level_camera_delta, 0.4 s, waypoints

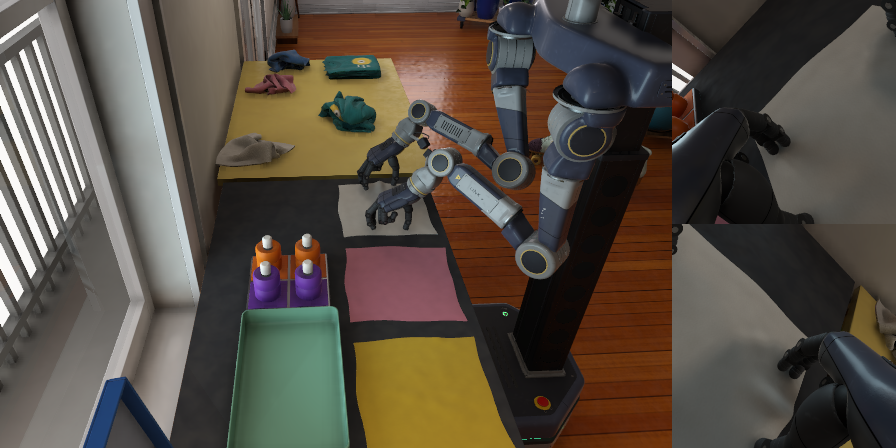R 129 833 1318, -2 100 0, -98 -2 -20, 70, tips 15 4 124, 24 89 126, 6 89 125, -10 40 66, -21 39 59. L 142 833 1116, -2 100 0, 100 2 -10, 70, tips 15 -5 124, 24 -89 125, 6 -89 125, -10 -40 66, -21 -39 60. Base. Camera 848, 0 60 80, 100 0 0

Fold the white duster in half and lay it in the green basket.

R500503500500500500500t500500500i500500500m500500500r500500500l500500500 L500503499500500500501t500501500i500500500m500500500r500500500l500500500 B500500500
